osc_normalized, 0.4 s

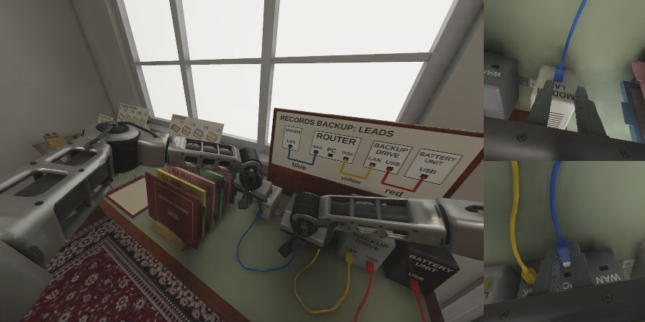R 485 -38 48, 31 -7 -95, 21 98 0, 15. L 537 122 108, 28 -6 -96, 22 98 0, 28. Base. Camera 125 30 522, 82 29 -50, 33 -94 0

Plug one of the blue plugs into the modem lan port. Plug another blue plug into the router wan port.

[0.061, 0.299, 0.003, 0.009, 0.017, 0.000, 1.00, -0.159, 0.210, 0.454, 0.000, 0.000, 0.000, 0.49, 0.000, 0.000, 0.000]
